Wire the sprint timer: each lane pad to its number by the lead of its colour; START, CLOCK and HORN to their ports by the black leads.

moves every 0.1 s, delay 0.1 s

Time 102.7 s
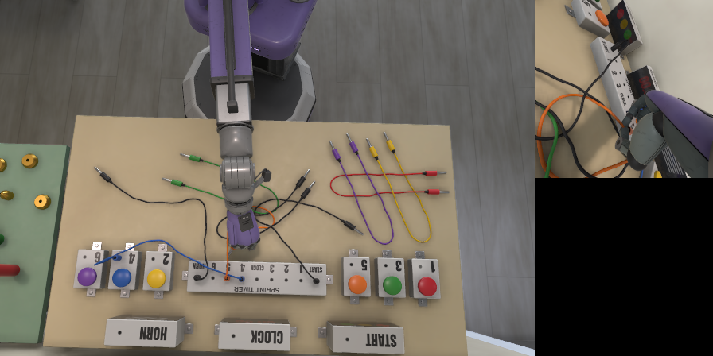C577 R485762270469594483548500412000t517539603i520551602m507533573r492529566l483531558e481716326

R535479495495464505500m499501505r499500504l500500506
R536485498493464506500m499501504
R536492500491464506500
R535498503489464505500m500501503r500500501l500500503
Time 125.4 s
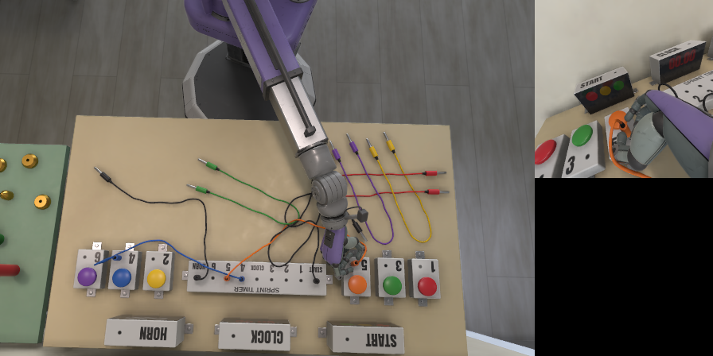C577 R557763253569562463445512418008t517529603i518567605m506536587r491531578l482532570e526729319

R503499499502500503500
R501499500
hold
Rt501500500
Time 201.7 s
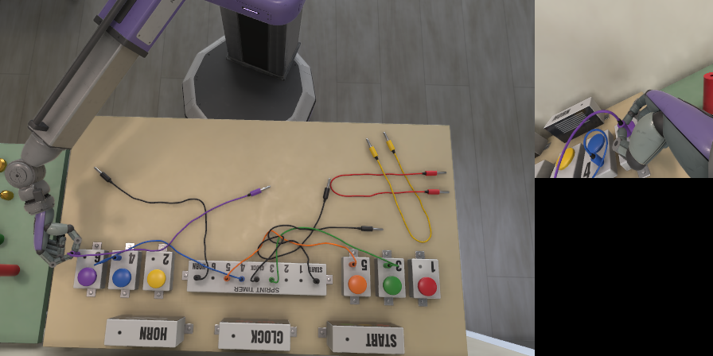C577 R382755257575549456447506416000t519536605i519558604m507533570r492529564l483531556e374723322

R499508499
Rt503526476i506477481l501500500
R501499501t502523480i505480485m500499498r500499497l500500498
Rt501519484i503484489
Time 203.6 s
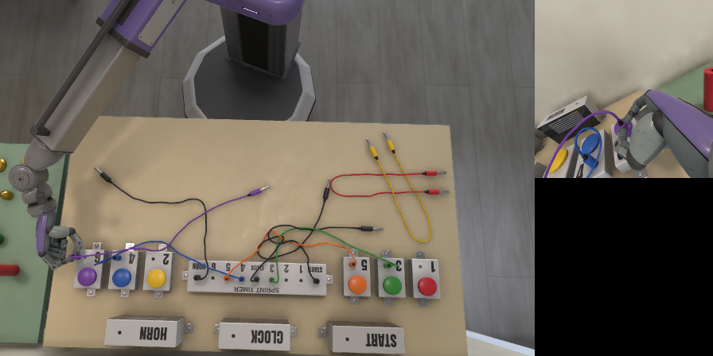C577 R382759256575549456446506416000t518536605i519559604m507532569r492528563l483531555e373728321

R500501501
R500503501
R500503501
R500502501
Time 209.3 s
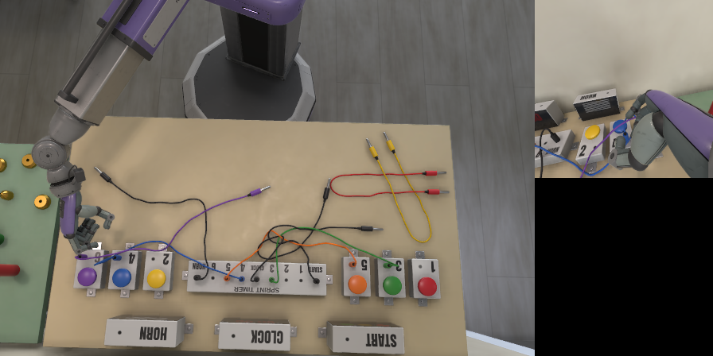C577 R406743269563570466456496410017t517523604i517573605m506536587r491531578l482532570e396707331

R567494526501491508500
R567496526501490507500
R567498526501489506500
R567499525501489506500
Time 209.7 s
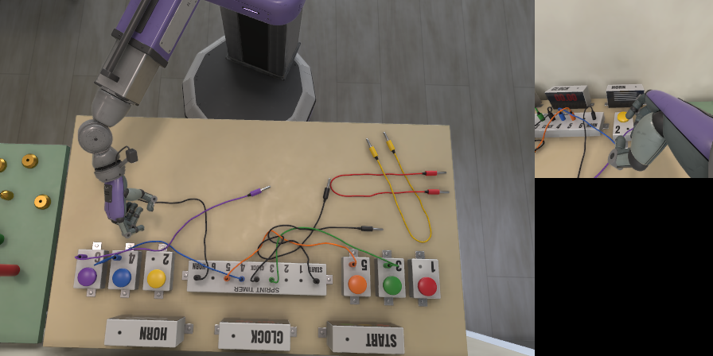C577 R433742280558577474468493406017t517523604i517573605m506536587r491531578l482532570e418702340

R567500524501488506500
R567501521501487506500
R568503517501485506500
R568510513502483505500
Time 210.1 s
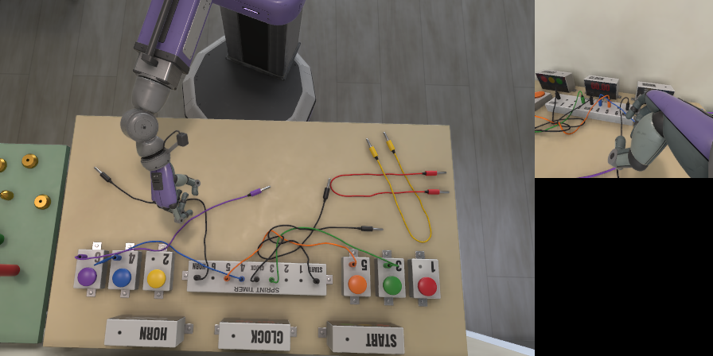C577 R460742289554583485485492402017t517523604i517573605m506536587r491531578l482532570e439699347

R566518512502481505500
R558529517503480505500
R549537524503479504500
R533543523503479503500
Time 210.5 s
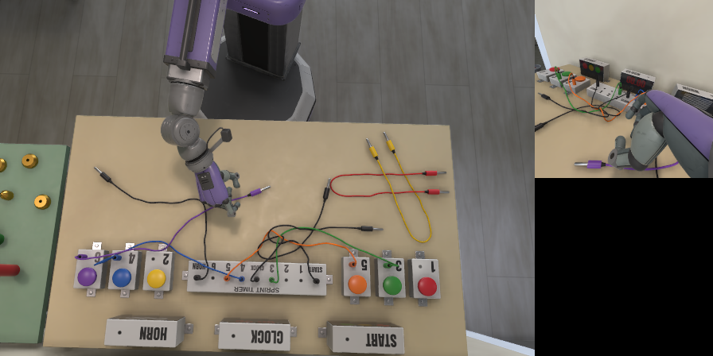C577 R485751296549587500511494401017t517523604i517573605m506536587r491531578l482532570e456702347

R520545518503481502500
R508543509503484502500
R502537503502488501500
R499529500502493500500
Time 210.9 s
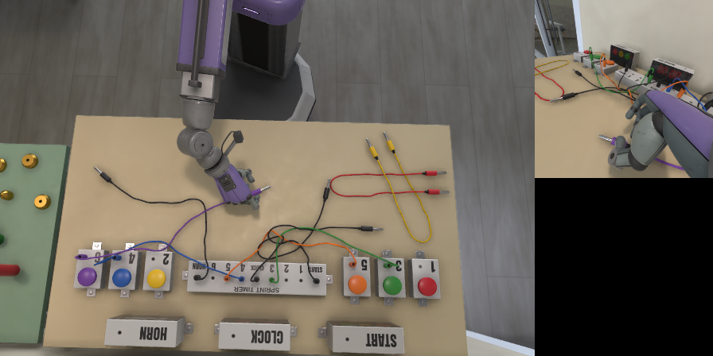C577 R492768303544589515534499406017t517523604i517573605m506536587r491531578l482532570e460715344

R499522500501497500500
R499512500
hold
hold
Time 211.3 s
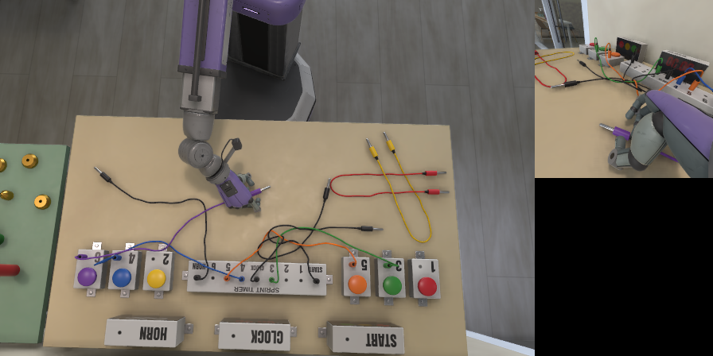C577 R492776302543588518539500408017t517523604i517573605m506536587r491531578l482532570e459723341

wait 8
R499499501
hold
hold
R498505501t500503500i500496500
R497511502500499500500t501505500i501495500
R498513502i501495500
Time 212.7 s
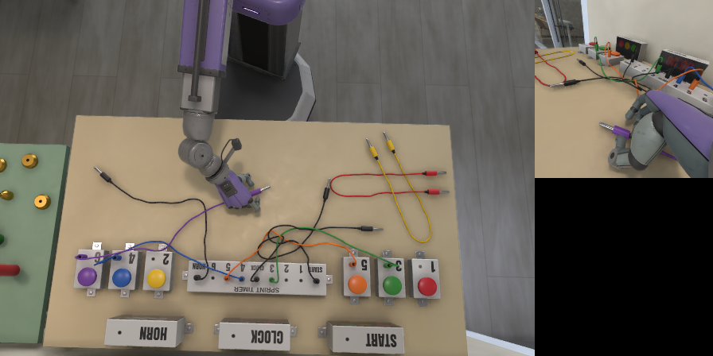C577 R492777303543588518538500408015t517524604i517571605m506536587r491531578l482532570e459723341

R499510501i501495500
R499506500t500502500i500495500
R499504500t500502500i501495499
Rt500503500i501495499
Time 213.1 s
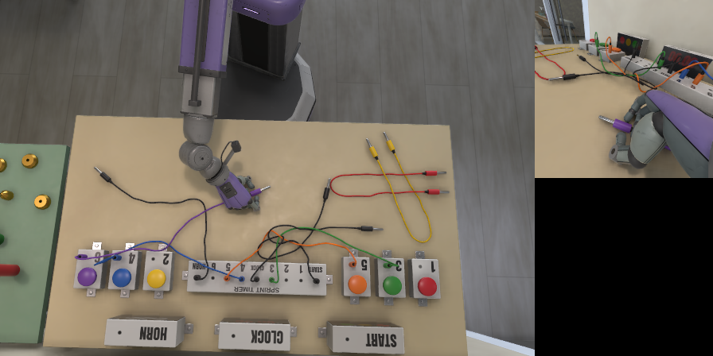C577 R491781303543588518539500408007t518528604i518565605m506536587r491531578l482532570e459727340

Rt500503500i501495499
Rt499503500i500495499
Rt499503500i500495499
Rt499504500i500496499
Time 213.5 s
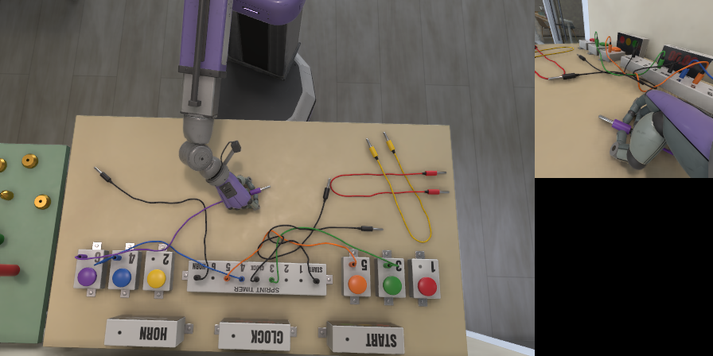C577 R491781303543588518539500408001t518531604i519559604m506536587r491531578l482532570e458727340

R500499501t500505498i501495497m500500499r500500499
R500497501t501516491i503485489m500499496r500499496l501499497
R499493500t503525482i506477479m500498496l502499496
R499488499t503521486i505480483m500498496r501499496
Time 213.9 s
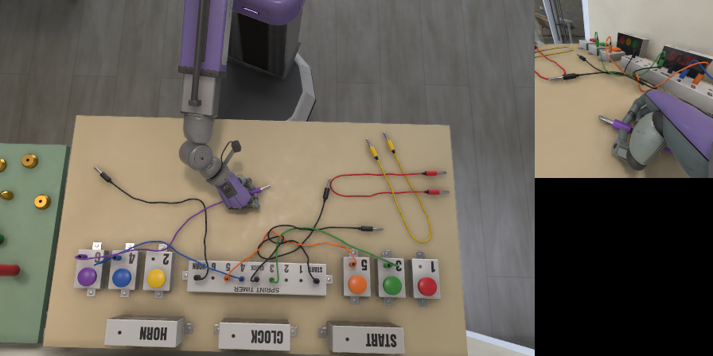C577 R491781303543588518539500408000t518534604i520557603m506536584r491531576l482532568e459727340

R498483498t502517488i503485489m500498496r501499496l502500496
R497480496t501513491i502489494m500499496r500499496l501499496
R497483496t500511491i502490494m500499496r500499496l501499496
R498490498m500499496r500499496l501499496
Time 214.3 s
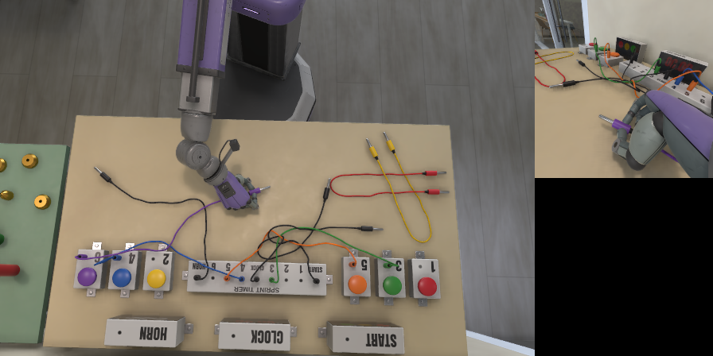C577 R491775301543588518539500408000t519535605i519557603m506534579r492529572l483531563e458722340

Ri502488492m500499496r500499496l501500496
Rm500499496r500499496
Rm501499496r500499496
Rm501499496r500500496l500501499
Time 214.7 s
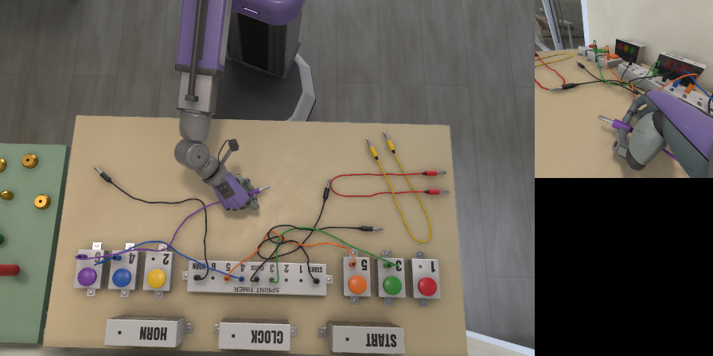C577 R490773301543588518539500408000t519536604i520558604m506532574r492528568l484530558e458720339

R499498501
R500490500500501502500m500501498l500500499
R500479500500501505500
R500466498499502509500m500501499r500500497
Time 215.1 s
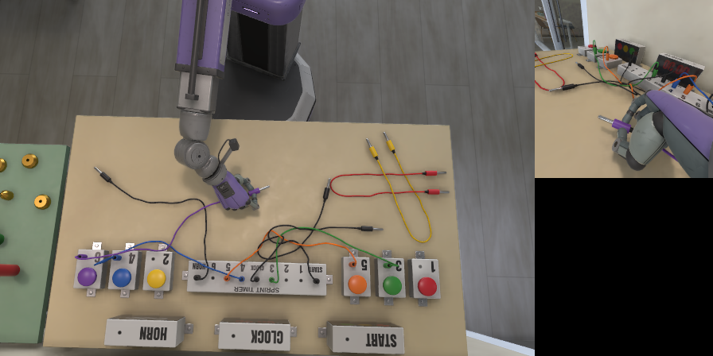C577 R490771301542589518539501408000t519536604i520558604m507532571r492528565l483531557e458719339

R498457496498503512500
R495448490498504517500
R493443483498505521500t501512490i502486490
R489444472498506525500t501515489i502483488
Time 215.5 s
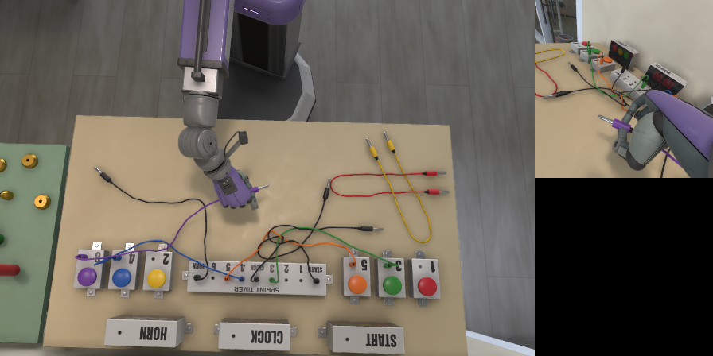C577 R489754298524596515534506406000t519536604i520558604m507533570r492528564l483531556e464702340

R484450463497507527500t502517486i504481485
R480463454497508529500t502520484i505479483
R477476449496508530500t503523481i506478481
R475490445496507531500t502525478i506476478
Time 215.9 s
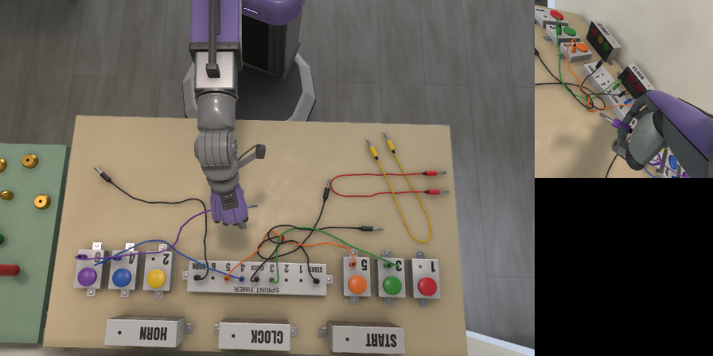C577 R481736282489599511521513403000t519536604i519557603m507533570r492528564l483531556e475682331

R475498444497507531500t502525478
R476504445497507531500i506477479
R477508448496507531500
R479515455496507531500
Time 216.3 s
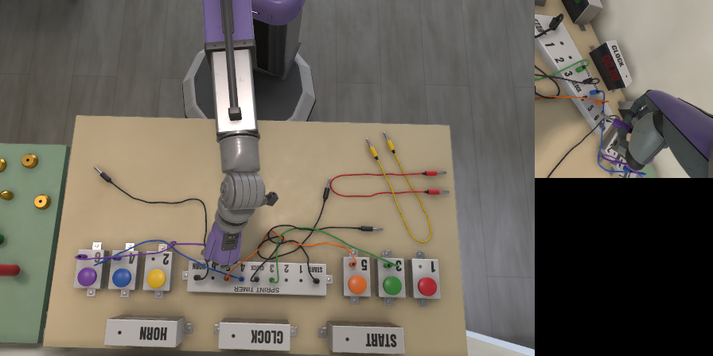C577 R470735260451587510505514401000t520537605i519557603m507533570r492528564l483531556e486683310

R483524463497507530500
R488532473497507529500
R493537482497507527500
R498536492498505523500
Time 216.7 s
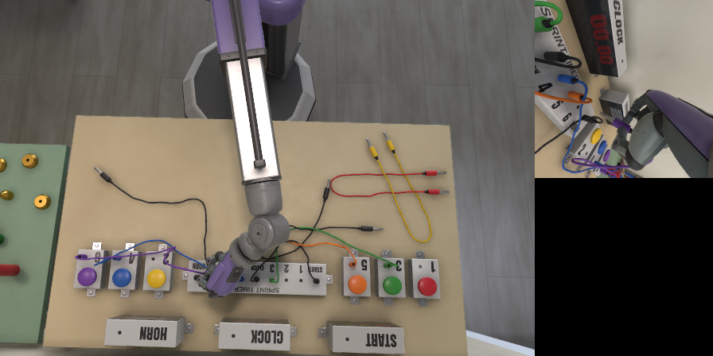C577 R463743246422562513491508401000t520537605i519557603m507533570r492528564l483531556e497699293

R500532498499503517500
R500524501499502510500
R499518501
R499510501500500501500t501522480i505478482
